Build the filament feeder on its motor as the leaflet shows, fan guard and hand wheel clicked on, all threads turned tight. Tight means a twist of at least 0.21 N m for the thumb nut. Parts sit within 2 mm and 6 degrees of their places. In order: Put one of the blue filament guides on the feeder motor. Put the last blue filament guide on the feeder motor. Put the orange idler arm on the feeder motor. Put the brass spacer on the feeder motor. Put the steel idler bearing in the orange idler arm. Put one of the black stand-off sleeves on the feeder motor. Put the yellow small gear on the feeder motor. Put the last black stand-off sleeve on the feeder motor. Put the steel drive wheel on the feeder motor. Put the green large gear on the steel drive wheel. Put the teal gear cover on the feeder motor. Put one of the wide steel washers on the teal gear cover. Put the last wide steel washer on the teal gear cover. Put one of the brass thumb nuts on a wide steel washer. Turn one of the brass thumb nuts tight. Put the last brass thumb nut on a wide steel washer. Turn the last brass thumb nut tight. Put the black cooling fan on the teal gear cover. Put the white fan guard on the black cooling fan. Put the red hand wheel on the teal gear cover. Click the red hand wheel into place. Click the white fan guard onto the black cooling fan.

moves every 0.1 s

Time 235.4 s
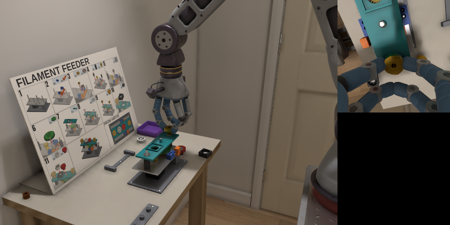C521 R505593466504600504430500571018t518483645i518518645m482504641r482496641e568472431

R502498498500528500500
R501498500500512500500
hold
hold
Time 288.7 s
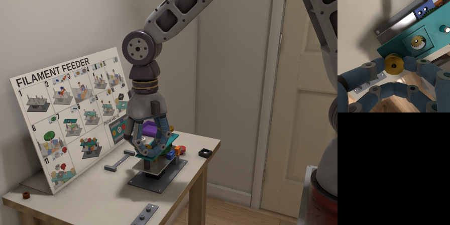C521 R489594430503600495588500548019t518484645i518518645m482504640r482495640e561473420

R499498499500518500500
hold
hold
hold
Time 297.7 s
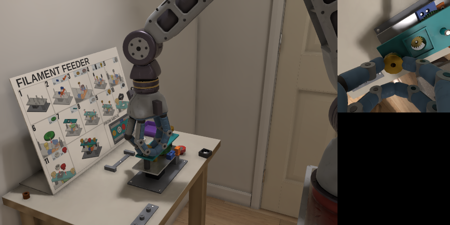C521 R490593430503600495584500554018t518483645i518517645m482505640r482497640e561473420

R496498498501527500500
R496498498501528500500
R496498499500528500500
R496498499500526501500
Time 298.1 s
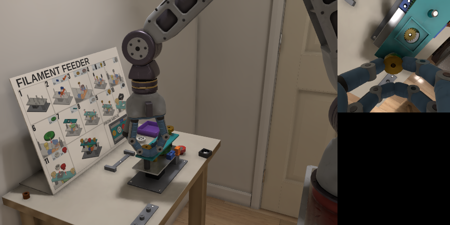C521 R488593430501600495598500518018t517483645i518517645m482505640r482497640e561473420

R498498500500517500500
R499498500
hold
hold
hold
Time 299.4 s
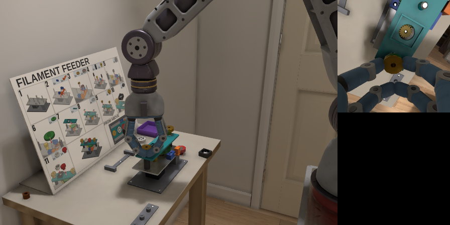C521 R487593430500600494600500503021t517481646i518518646m482506641r482495641e561473420

Rt500499499i500500499m500500499r500500499
hold
Rt500498500i500501499m500501500r500499500
Rt500494500i500504499m500509502r500491502
Rt501493501i500506500m500513504r500485504
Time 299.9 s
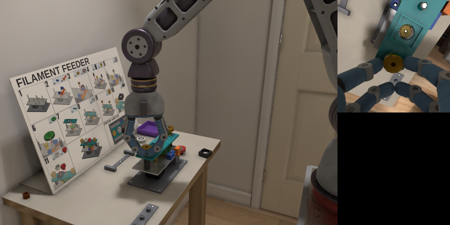C521 R487593430500600494600500503027t517478645i518521646m482510642r482492641e561473420

Rt501495501i500505500m500513504r500485504
Rt501499501i500502501m500510503r500489503
Rt500501501m500506502r500493502
Rm500504501
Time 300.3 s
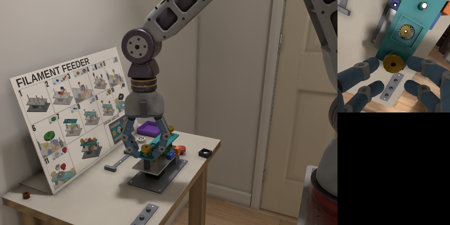C521 R487593430500600494600500503036t518474646i518525647m482523646r482477646e561473420

Rt500501500
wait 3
R500501500
R500502500
hold
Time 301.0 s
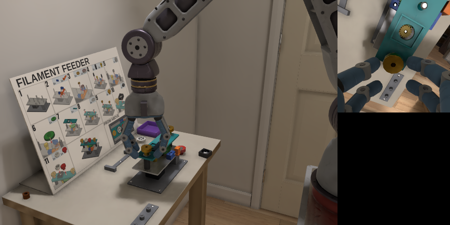C521 R487593430500600494600500503035t518475647i518525647m482525646r482475646e561473420

hold
hold
R500500500500499500500
R501500500500494500500
R504500501500476500500
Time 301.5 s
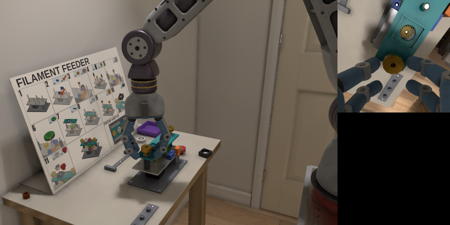C521 R488593430501600494600500510035t518475647i518525647m482525646r482475646e561473420

R506500502500457501500
R507500504500446501500
R507500505500443500500
R506500506500441500500
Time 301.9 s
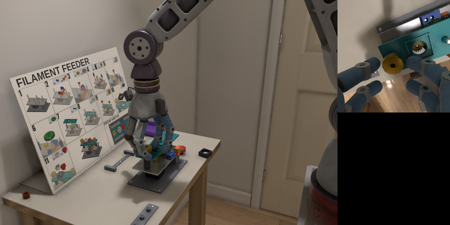C521 R490593431503600496573500568035t518475647i518525647m482525646r482475646e561473420

R504500507500441500500
R502500508500441500500
R501500508500445500500
R501500505500464500500
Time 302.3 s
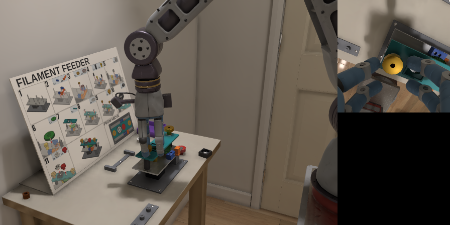C521 R491593435505600500493500600035t518475647i518525647m482525646r482475646e561473420

R500500502500485500500
R500500500
hold
Rt500502500i500498500m500499500r500501500
Rt500505500i500494500m500495500r500505500
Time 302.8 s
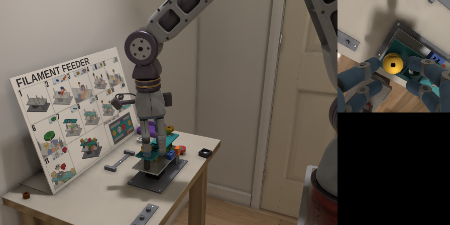C521 R492593435505600501487500599033t518476647i518524647m482525646r482476646e561473420

Rt500508500i500491500m500492500r500508500
Rt500510500i500489500m500490500r500511500
Rt500500501i500494500m500496500r500504500
Rt500499499i500500499m500495500r500505500
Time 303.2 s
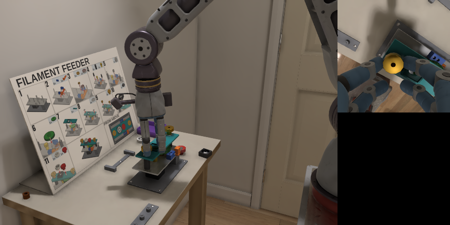C521 R492593435505600501487500599024t518480648i518519648m482516646r482484646e561473420

Rt500512496i500484494m500488496r500512496
Rt500532484i500459476m500463478r500537478
Rt500545469i500443452m500450455r500550454
Rt500548463i500441442m500454452r500546452
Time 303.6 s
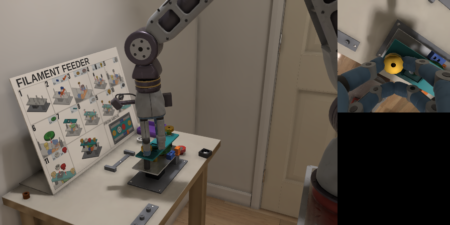C521 R492593435506600501487500599019t518483646i518517647m482505642r482496642e561473420

Rt500547464i500441443m500455455r500544454
Rt500546465r500544456
Rr500544455
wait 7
R500499499500510501500
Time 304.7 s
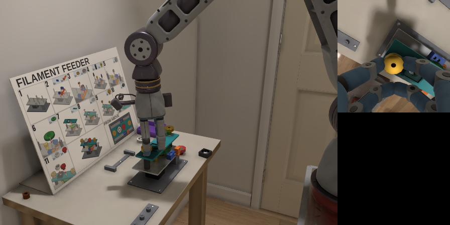C521 R492593434506600501488500599018t519483645i518517646m482504641r482496641e561473420

R500499497500520501500
R500499497500525501500
R499499497500523500500
R499498498499515500500
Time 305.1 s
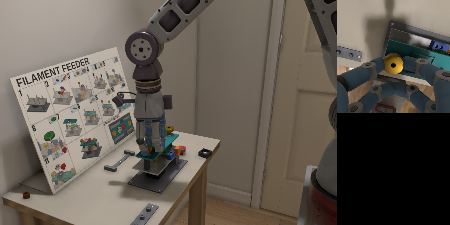C521 R491594433505600500519499598018t518483645i518517646m482504641r482496641e562473420

hold
hold
R500499500500502500500
R500499500500505500500
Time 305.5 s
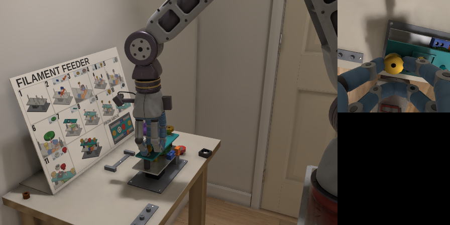C521 R491594433505600499523500597018t518483645i518517646m482504641r482496641e561473420

R499499499500514500500
R498499497500522501500
R498499497500527501500
R498498497500528500500
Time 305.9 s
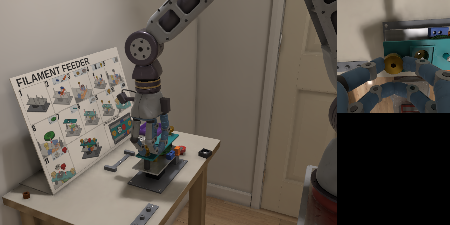C521 R491594432504600497552500586018t518483645i518517646m482504641r482496641e561473420

R497498497500529500500
R497499497500527500500
R498499498500518500500
hold
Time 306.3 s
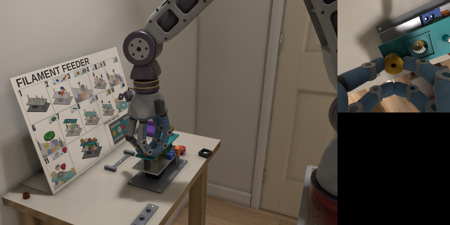C521 R490594431504600496575500566018t518483645i518517646m482504641r482496641e561473420

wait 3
R500498501
hold
hold
R500497500500502501500
R500497500500505501500
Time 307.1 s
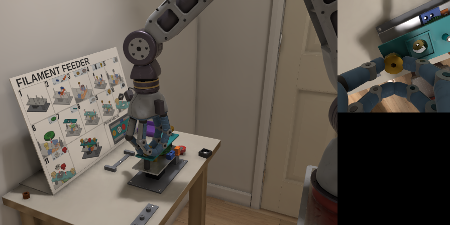C521 R490593431503600496576500565018t518483645i518517646m482504641r482496641e561473420

R499498499501514500500
R497498498501522500500
R497498498500527500500
R497497499500528501500
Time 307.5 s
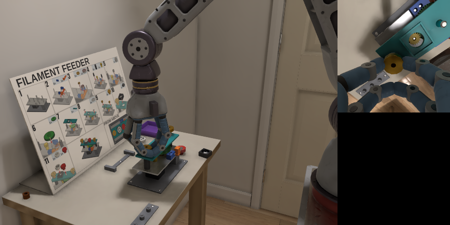C521 R489594430502600495592500539018t518483645i518517646m482504641r482496641e561473420

R496498499500529500500
R496498499500527500500
R498497500500517500500
R500497500501507501500
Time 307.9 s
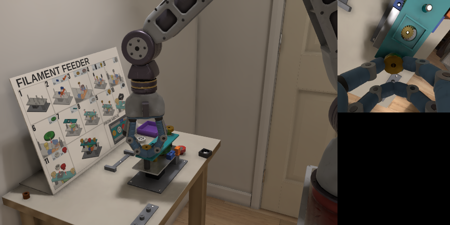C521 R487593430501600494600500510018t518483645i518517646m482504641r482496641e561473420

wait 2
Rt500537477i500449461m500463469r500537469
Rt500514494i500479491m500485492r500515492
Rt500499500i500500501m500499500r500501500
R500498500m500499500r500501500
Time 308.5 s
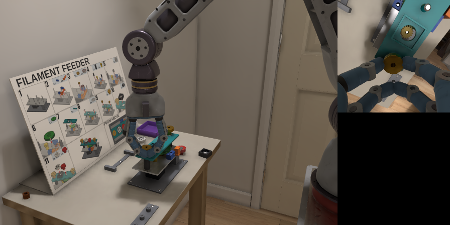C521 R488593430500600495600500509021t518481646i518518647m482506642r482495642e561473420

Ri500500499m500500499r500500499
Rt500500499i500500499m500500499
Rt500498499i500502498m500501499r500499499
Rt500493500i500506499m500509502r500490502
Rt500492500i500507499m500514503r500485503
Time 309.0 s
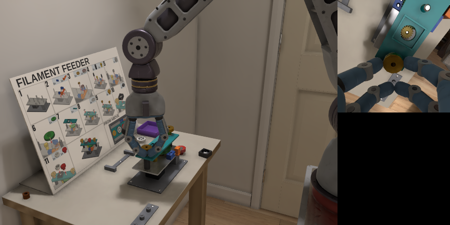C521 R487593430500600495600500509028t518478645i518522646m482509642r482491642e561473419

Rt500495501i500504500m500514503r500485503
Rt500499501m500511503r500490503
Rt500502501i500500501r500494502
hold
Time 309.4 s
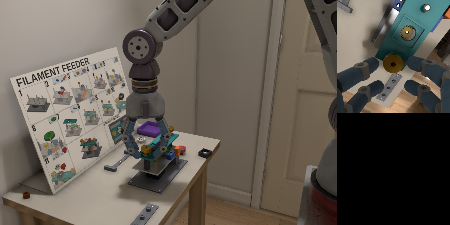C521 R487593430500600495600500509036t518474646i518526646m482524646r482476646e561473419

hold
Rm500501500r500499500
Rr500499500
hold
hold
R500501500
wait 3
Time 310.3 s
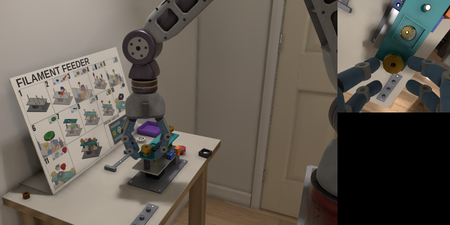C521 R487593430500600495600500509036t518475647i518526647m482525646r482475646e561473419

R500500500500498500500
R501500501500493500500
R503500502500476500500
R506500503500458500500
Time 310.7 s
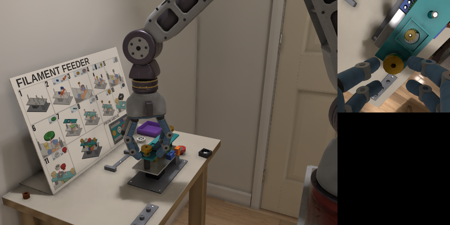C521 R488593430501600496595500531036t518475647i518526647m482525646r482475646e561473420

R507500504500447500500
R507500505500443500500
R505500506500442500500
R504500507500442500500
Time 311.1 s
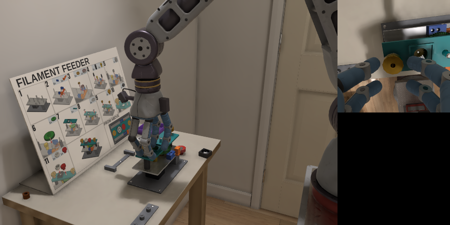C521 R491593432504600498544500590036t518475647i518526647m482525646r482475646e562473420

R502500508500442500500
R501500508500445500500
R500500505500464500500
R500500502
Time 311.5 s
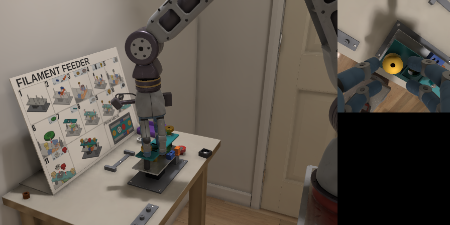C521 R491593435505600501483500599036t518475647i518526647m482525646r482475646e562473420

hold
R500500500500500500500
hold
Rt500502500i500498500m500499500r500501500
Rt500505500i500494500m500495500r500505500
Rt500508500i500491500m500492500r500508500
Rt500510500i500489500m500489500r500511500
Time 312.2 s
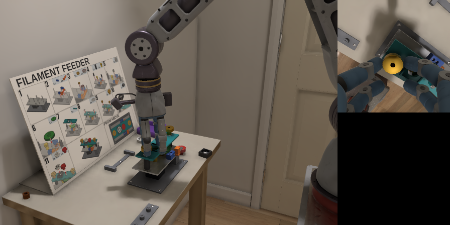C521 R491593435505600501483500599024t518480647i518520647m482520646r482480647e562473420

Rt500505498i500492497m500493498r500507498
Rt500521490i500471485m500473486r500527486
Rt500537476i500451462m500456465r500545465
Rt500545466i500444447m500453454r500547454
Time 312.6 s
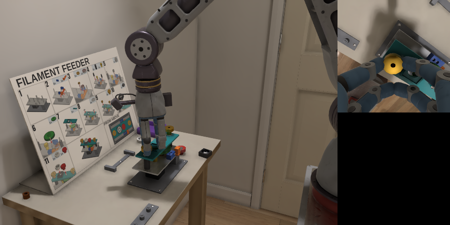C521 R491593435505600501483500599019t518482646i518517645m482505640r482495640e562473420

Ri500445448m500459461r500541461
Rt500545466i500443447m500458461r500542461
hold
Rt500544467
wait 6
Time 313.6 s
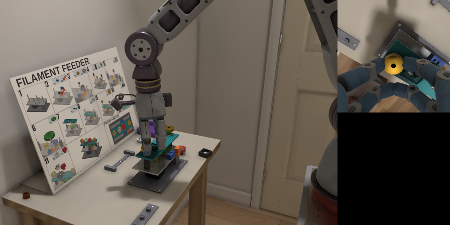C521 R491594435505600501483500598019t518483645i518517645m482504639r482496640e561473420

R500498499500510500500
R500498498500520500500
R500498497500525500500
R500498497500523500500
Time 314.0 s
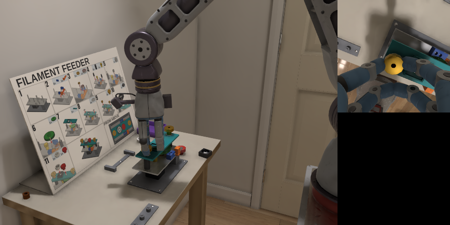C521 R491594434505600500504500600018t518483645i518517645m482504639r482496640e561473420

R500498498500515501500
hold
hold
R500498500499502500500
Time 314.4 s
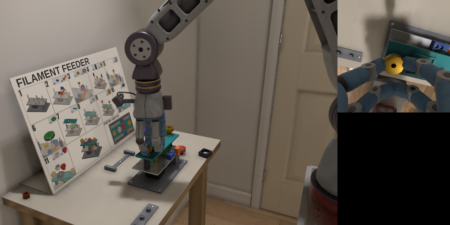C521 R491594433505600499517500599018t518483645i518518645m482504639r482496640e562473420

R500498500500505500500
R500498499500514500500
R499498497500523500500
R499498497500528500500
